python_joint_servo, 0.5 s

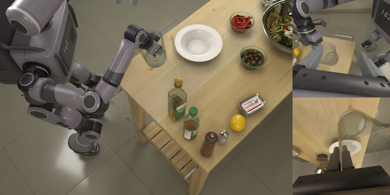R joints 97 21 -64 79 81 -90 15, 558 -68 1086, 40 33 -86, -67 75 -2, 10. L joints 109 32 -62 78 -48 92 -68, 417 74 1222, -11 -73 -67, -75 51 -43, 94. Torso joints 302. Camera 609 -853 2116, -8 48 -88, 100 6 -6
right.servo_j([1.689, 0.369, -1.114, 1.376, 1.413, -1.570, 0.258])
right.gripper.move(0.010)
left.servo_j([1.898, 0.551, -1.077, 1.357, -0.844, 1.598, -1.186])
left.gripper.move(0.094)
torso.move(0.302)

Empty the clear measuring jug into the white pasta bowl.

right.servo_j([1.742, 0.202, -1.181, 1.155, 1.092, -1.316, 0.312])
right.gripper.move(0.000)
left.servo_j([1.897, 0.552, -1.077, 1.359, -0.844, 1.597, -1.186])
